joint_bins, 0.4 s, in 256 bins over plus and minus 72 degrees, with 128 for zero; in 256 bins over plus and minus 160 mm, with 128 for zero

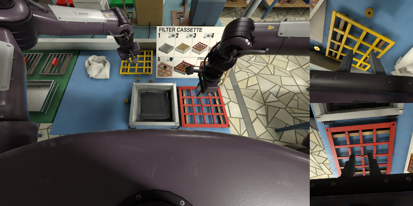R joints 117 50 -124 122 -70 7 68, 404 -212 181, 0 0 -100, 100 1 0, 26. L joints 103 18 -127 74 -51 5 -10, 650 137 139, 32 1 -95, -35 93 -11, 36. Torso joints 839. Base. Camera 118 0 667, 42 0 -91, 1 -100 0

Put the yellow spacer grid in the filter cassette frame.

128 128 128 128 128 128 128 61 105 113 129 86 141 128 80 83 128 128 128 128
